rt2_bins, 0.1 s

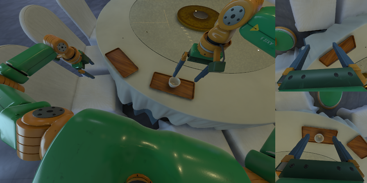R 388 -114 237, 0 0 -100, 0 100 0, 80. L 375 382 120, 28 0 -96, 88 39 26, 80. Camera 112 20 563, 41 12 -90, 28 -96 0

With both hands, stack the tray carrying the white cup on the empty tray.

0 128 128 128 128 128 128 0 139 114 126 137 123 97 0
